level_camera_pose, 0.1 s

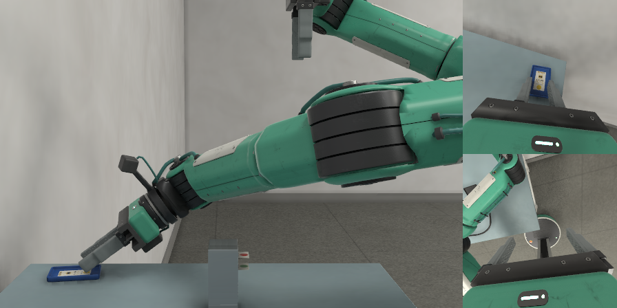R 117 -45 942, 0 100 0, 3 0 100, 110. L -227 288 852, -80 58 -15, -18 1 98, 33. Camera 315, 0 14 99, 100 0 0
R529489486500600500503500600110 L443572463420558485482501598033

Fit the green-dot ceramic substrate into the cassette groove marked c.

L444567462419556486483500599033
